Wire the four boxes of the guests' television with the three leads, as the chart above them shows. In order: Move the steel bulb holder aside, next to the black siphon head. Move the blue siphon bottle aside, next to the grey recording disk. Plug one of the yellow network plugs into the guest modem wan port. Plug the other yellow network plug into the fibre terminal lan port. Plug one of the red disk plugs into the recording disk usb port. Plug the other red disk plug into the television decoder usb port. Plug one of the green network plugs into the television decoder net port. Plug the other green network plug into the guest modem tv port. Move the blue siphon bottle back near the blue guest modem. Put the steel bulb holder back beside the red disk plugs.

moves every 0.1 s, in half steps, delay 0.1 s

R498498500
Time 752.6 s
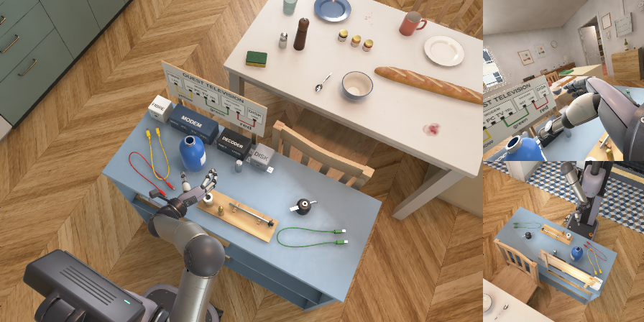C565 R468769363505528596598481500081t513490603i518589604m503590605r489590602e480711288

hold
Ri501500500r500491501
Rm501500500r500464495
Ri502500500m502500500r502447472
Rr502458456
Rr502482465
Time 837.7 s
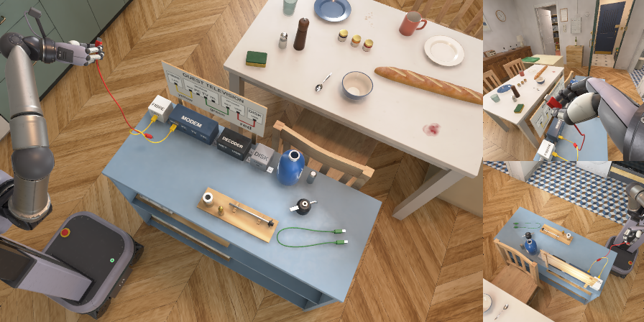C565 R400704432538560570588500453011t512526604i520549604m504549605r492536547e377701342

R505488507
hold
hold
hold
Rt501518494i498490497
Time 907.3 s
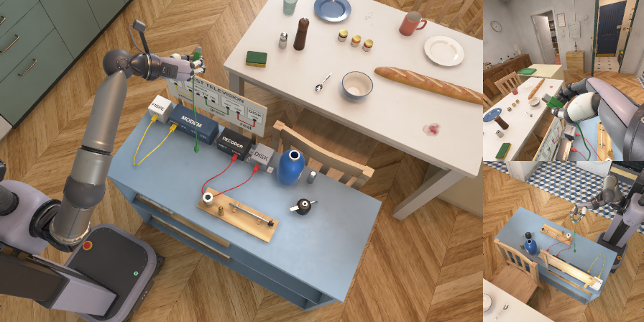C565 R472689408540555573588500452011t512527605i520550605m506552605r492537547e410702325

hold
hold
hold
hold
hold
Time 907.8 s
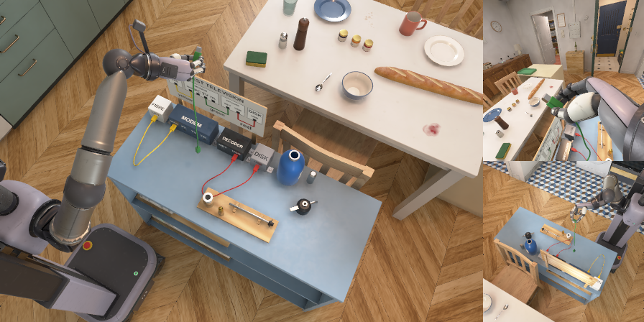C565 R472689408540555573588500452011t512527605i520550605m506552605r492537547e410702325

hold
hold
hold
hold
hold
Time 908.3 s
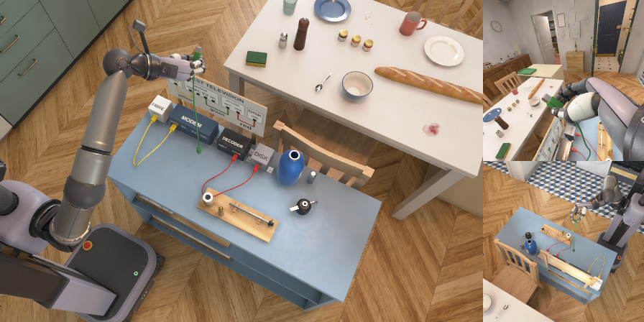C565 R472689408540555573588500452011t512527605i520550605m506552605r492537547e410702325

Rt503515495i499493498
hold
R496500500
R489508505498500500500
R479520512496500502500
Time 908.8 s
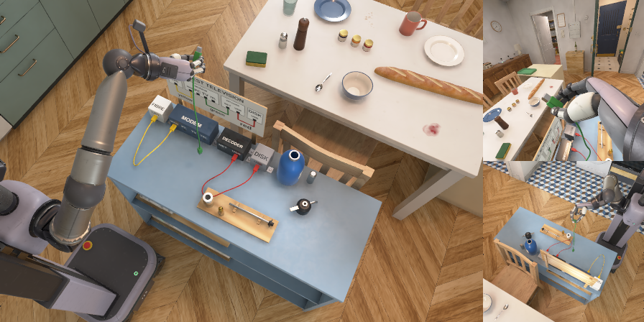C565 R472689408540555573588500452011t513527605i521551606m506552605r492537547e410702325

R465540524493500505500
R454558533489498505500
R448578538487498508500
R450592534487498508500
R456604519489500505500
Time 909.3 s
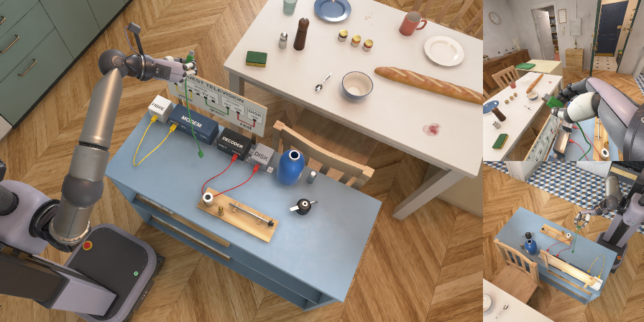C565 R465699413538560570588500453011t513527605i521551606m506552605r492537547e409702325

R464608500491500505500
R463604476t503517494i498492497m499493497e527510455
R457598455494500503500t503519493i498491497m499492497e548524440
R445588438496500502500t503521492i498490496m499491496e562538428
R437582429e570550428
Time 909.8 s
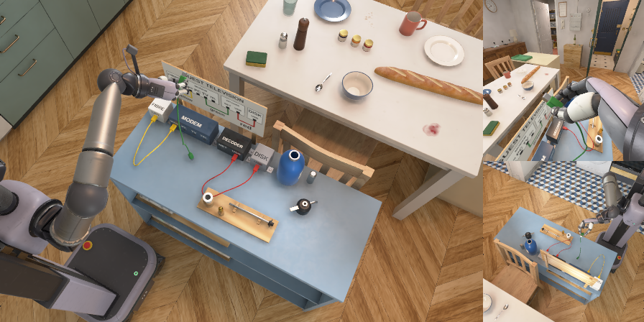C565 R457720410536565567588500453011t513528605i520551605m505551605r492537547e412703320

R433576423498500502500e573560433
R435578423496500502500e574568443
R444584430e574576461
R455596443494500503500e574584477
R473610461e570588494
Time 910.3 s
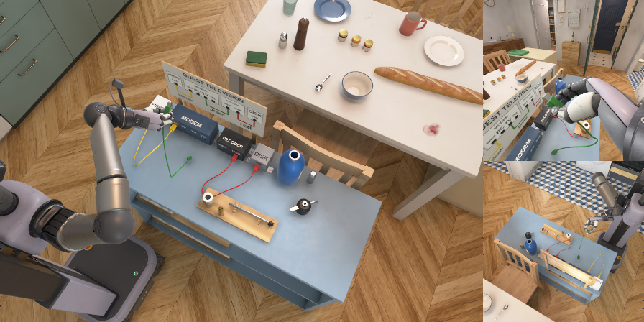C565 R445737396535567566588500453011t513528605i520551605m505551605r492537547e426714307

R489624475494500503500e559578501
R503632488494500503500e545564505
R507638493494500503500t502518494i498491497m499493497e533552508
R510640497494500503500t502515495i498493498m500494498
R510642499494500505500
